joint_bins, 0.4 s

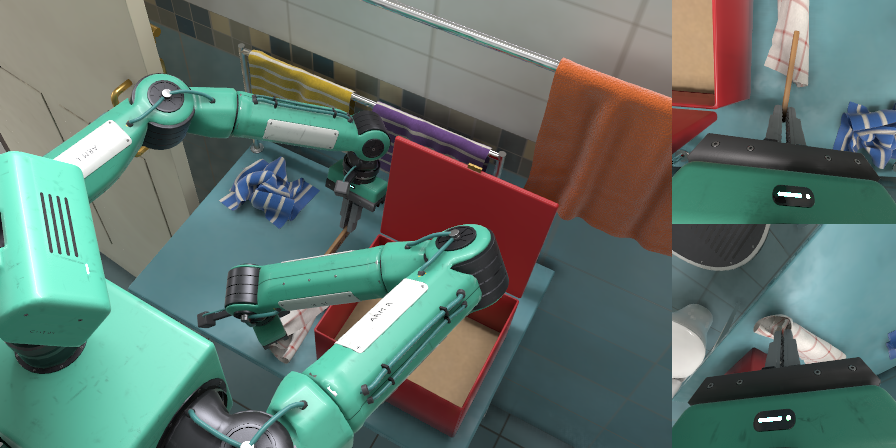R joints 87 14 -122 123 -123 70 -27, 385 -24 67, 20 0 -98, 54 83 11, 2. L joints 87 -1 -115 52 118 -81 44, 641 -32 108, -32 1 -95, 6 100 -1, 7. Torso joints 690. Base. Camera -87 -480 1328, 48 31 -82, 53 -85 -1

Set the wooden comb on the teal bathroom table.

128 128 128 128 127 128 128 11 128 133 130 130 131 127 135 11 128 128 128 128
